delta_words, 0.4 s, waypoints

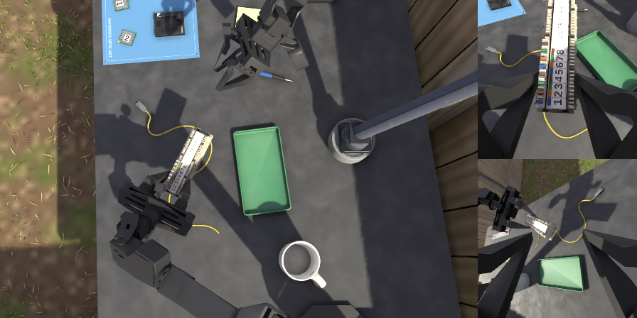R -37 792 322, -61 64 -47, -9 53 84, 60. L -131 894 136, 34 65 68, 90 0 -45, 41. Camera 1836, 0 98 20, 100 0 0

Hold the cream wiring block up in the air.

R right 5 down 12 near 17 tipnear 10 cw 11 tipleft 2 L right 19 up 9 away 8 tipaway 2 cw 3 tipright 1 close 10
